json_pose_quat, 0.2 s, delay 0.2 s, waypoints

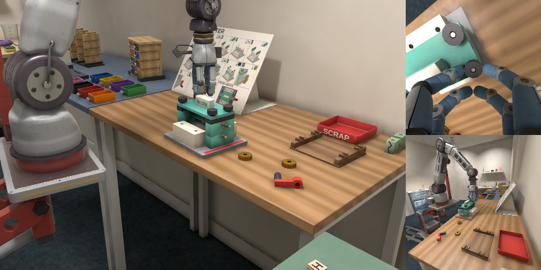R 755 51 948, 0 0 -100, 33 94 0, 26, tips 17 -20 146, 18 22 146, -18 7 142, -18 -9 142. Base. Camera 182 -938 1279, 46 80 -38, 87 -50 0
{"arm": {"position": [0.755, 0.051, 0.948], "rotation": [0.001, 0.167, 0.986, 0.000], "gripper": 0.026, "thumb": [0.017, -0.020, 0.146], "index": [0.018, 0.022, 0.146], "middle": [-0.018, 0.007, 0.142], "ring": [-0.018, -0.009, 0.142]}, "base": [0.000, 0.000, 0.000]}

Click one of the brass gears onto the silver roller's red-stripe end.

{"arm": {"position": [0.754, 0.023, 0.990], "rotation": [0.001, 0.170, 0.985, -0.001], "gripper": 0.053, "thumb": [0.018, -0.034, 0.146], "index": [0.018, 0.035, 0.146], "middle": [-0.018, 0.033, 0.146], "ring": [-0.018, -0.033, 0.147]}}
